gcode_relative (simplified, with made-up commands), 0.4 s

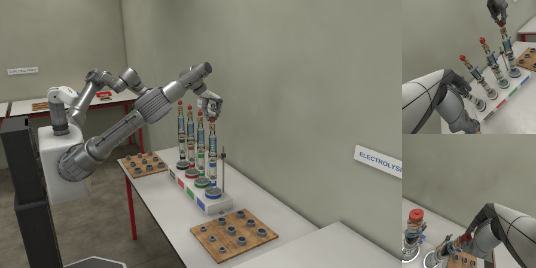R 704 -188 485, -1 0 -100, 99 -17 -1, 8, tips 16 33 134, 17 66 135, 7 48 68, -12 47 60. L 523 132 454, 0 0 -100, -99 16 0, 70, tips 12 -8 134, 26 -93 136, 6 -94 135, -11 -43 71. Base. Camera 13 -1412 924, 43 83 -35, 89 -46 -2

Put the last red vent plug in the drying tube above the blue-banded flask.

T1 G91 G1 X0.9 Y-0.2 Z4.0 A0.0 B0.0 C0.0 S9.8
T1 M100 (thumb) -3.0 -20.2 6.1
T1 M100 (index) -2.8 19.2 6.7
T2 G91 G1 X0.4 Y0.0 Z-0.2 A0.0 B0.0 C0.0 S69.9
